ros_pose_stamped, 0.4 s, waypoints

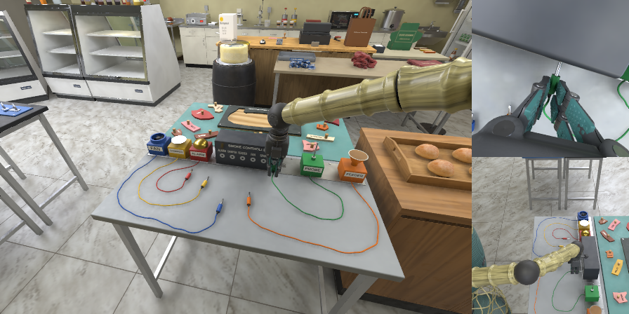R 782 40 66, 0 0 -100, 5 -100 0, 13. Camera 134 21 615, 76 20 -61, 26 -97 0
pose: {position: {x: 0.7822, y: 0.0402, z: 0.0655}, orientation: {x: 1.000, y: 0.026, z: 0.000, w: 0.002}}
gripper: {position: 0.0134}

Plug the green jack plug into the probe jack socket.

pose: {position: {x: 0.7913, y: 0.0404, z: 0.0648}, orientation: {x: 1.000, y: 0.027, z: 0.000, w: 0.003}}
gripper: {position: 0.0004}
